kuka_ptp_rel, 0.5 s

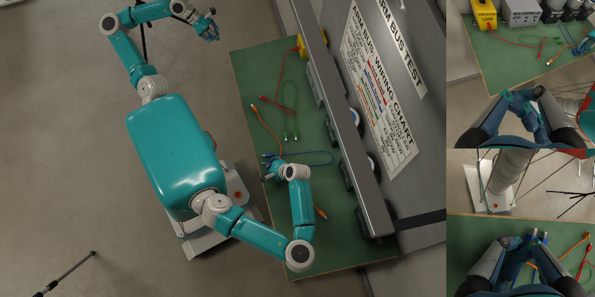R joints 67 77 -63 128 -60 64 -162, 312 -177 17, -28 54 -80, 79 60 13, 9, tips 0 9 111, -17 0 75, 0 31 125, 12 0 96. L joints 134 122 -116 122 -49 59 -60, 387 363 186, 42 -60 -68, 2 -74 67, 22, tips 0 -6 112, -17 0 76, 0 -41 123, 12 0 97. Torso joints 330. Base. Camera 100 -621 1577, 5 36 -93, 88 -45 -12

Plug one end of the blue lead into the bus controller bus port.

R: PTP_REL {A1 2.55, A2 1.07, A3 4.89, A4 -2.93, A5 8.59, A6 2.20, A7 2.53}
R: GRIP(0.0)
R: SET_middle({middle_x 0.0, middle_y -1.6, middle_z -0.7})
L: GRIP(6.5)
